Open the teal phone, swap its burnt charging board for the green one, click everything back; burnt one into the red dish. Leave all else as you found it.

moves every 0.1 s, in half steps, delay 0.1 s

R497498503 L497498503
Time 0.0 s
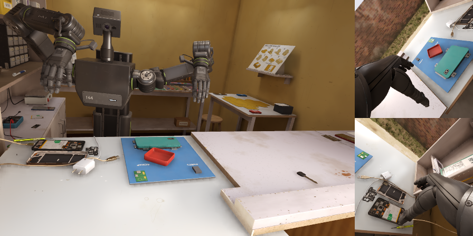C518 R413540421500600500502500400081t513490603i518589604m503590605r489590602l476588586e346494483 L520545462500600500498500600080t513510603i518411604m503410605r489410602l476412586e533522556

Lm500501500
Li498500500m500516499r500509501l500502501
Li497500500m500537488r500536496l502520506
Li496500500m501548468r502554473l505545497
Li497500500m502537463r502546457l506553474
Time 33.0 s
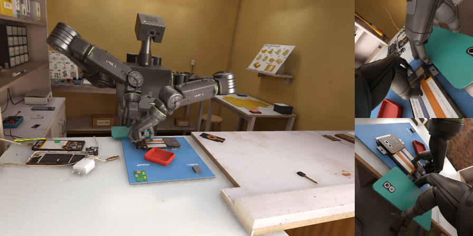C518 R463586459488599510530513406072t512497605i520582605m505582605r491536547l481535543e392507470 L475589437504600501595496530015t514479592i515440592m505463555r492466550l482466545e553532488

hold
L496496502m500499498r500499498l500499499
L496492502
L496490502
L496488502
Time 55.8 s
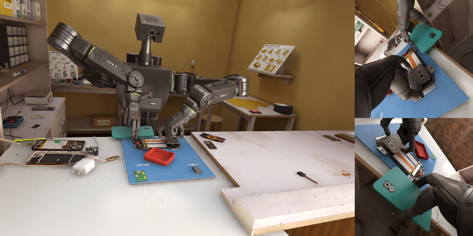C518 R463586459488599510530513405072t513497605i519582605m505582605r491536547l481535543e392507470 L502586447505600501595495531025t515483592i514429592m505463553r491464548l482465543e572535506

L500494500t502470482i507539477r500499499
L500492500
Rt500534499 L500492500
hold
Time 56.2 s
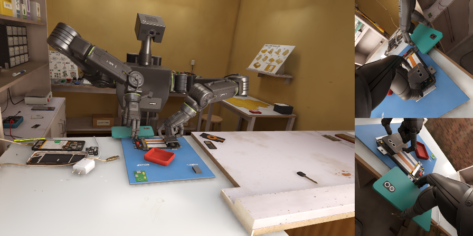C518 R463586459488599510530513405072t513497605i519582605m505582605r491536547l481535543e392507470 L502585447504600501595495531024t515482591i513427591m505463553r491464547l482465543e572535506

hold
Lt501472483
hold
hold
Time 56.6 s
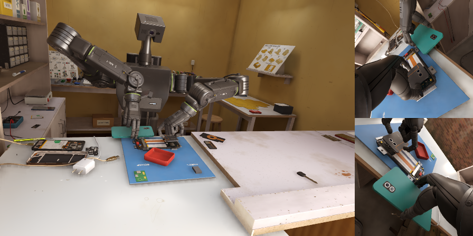C518 R463586459488599510530513405072t513497605i519582605m505582605r491536547l481535543e392507470 L502584447505600501595495531024t514482591i512427591m505463553r491464547l482465543e572535506

R497482503 L521492493
R494452500504500500500 L545486483
R481430495500500500500 L575484473e515506520
R462422492495500498500 L594486467499500503500e514508518
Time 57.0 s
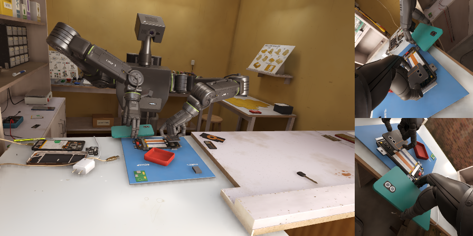C518 R462582458488599511530514406072t512497605i519582605m506582606r491536547l481535543e389505472 L507583445504600502595495531024t514482591i512427591m505463553r491464547l482465543e574535508

R442434485493500499500 L607492461e513514516
R429446480493500499500 L614496456e508516508
R423458476495500498500 L616502456e503514501
R419466473495500498500 L614506456498500501500e499516492
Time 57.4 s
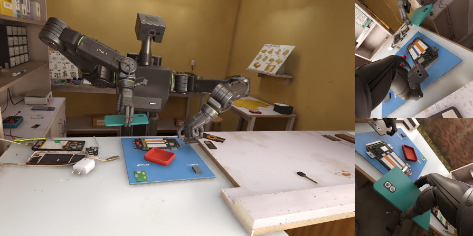C518 R453571456489599507530510405072t512497605i519582605m506582606r491536547l481535543e375504478 L525582438503600501595497531024t514482591i512427591m505463553r491464547l482465543e576538510

R419472462495500498500 L608510459e493514483
R423476450493500499500 L599514463e490516481
R427482435 L579518471e488514477
R430486425494500500500 L555522481500500500500e490514481
